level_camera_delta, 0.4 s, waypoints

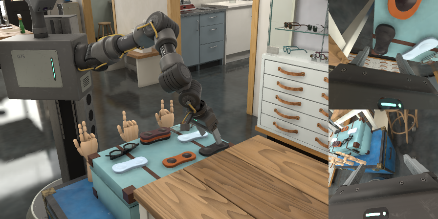R -699 478 1046, 69 62 -37, -62 25 -74, 110. L 143 554 1075, 36 90 26, -57 -1 82, 76. Camera 789, -2 38 92, 100 5 0

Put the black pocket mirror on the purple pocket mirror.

R500499501500500500500 L518543508502499496500
